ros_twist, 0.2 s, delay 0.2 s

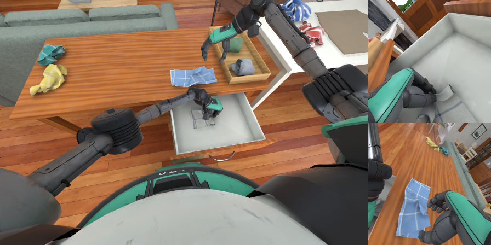R 586 -239 894, 1 -1 -100, 35 94 0, 56, tips 15 11 125, 21 82 125, 4 82 125, -12 83 122, -28 85 109. L 413 -239 667, -1 -3 -100, 0 100 -3, 0, tips 16 -41 126, 23 -54 127, 4 -51 126, -12 -45 120, -27 -49 109. Base. Head -10 58. Camera 118 -12 1274, 41 -9 -91, -17 -98 2

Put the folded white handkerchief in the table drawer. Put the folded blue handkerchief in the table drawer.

right_twist: {linear: {x: 0.000, y: 0.000, z: 0.000}, angular: {x: 0.00, y: 0.00, z: 0.00}}
right_gripper: {position: 0.056}
right_thumb: {thumb_x: 0.000, thumb_y: 0.000, thumb_z: 0.000}
right_index: {index_x: 0.000, index_y: 0.000, index_z: 0.000}
right_middle: {middle_x: 0.000, middle_y: 0.000, middle_z: 0.000}
right_ring: {ring_x: 0.000, ring_y: 0.000, ring_z: 0.000}
right_little: {little_x: 0.000, little_y: 0.000, little_z: 0.000}
left_twist: {linear: {x: -0.002, y: -0.017, z: -0.001}, angular: {x: -0.05, y: 0.01, z: 0.00}}
left_gripper: {position: 0.012}
left_thumb: {thumb_x: -0.009, thumb_y: 0.132, thumb_z: 0.027}
left_index: {index_x: 0.005, index_y: -0.096, index_z: 0.020}
left_middle: {middle_x: -0.001, middle_y: -0.074, middle_z: 0.009}
left_ring: {ring_x: 0.000, ring_y: -0.072, ring_z: 0.007}
left_little: {little_x: -0.004, little_y: -0.066, little_z: 0.002}
cmd_vel: {linear: {x: 0.000, y: 0.000}, angular: {z: 0.00}}
head: {pan: 0.00, tilt: 0.00}
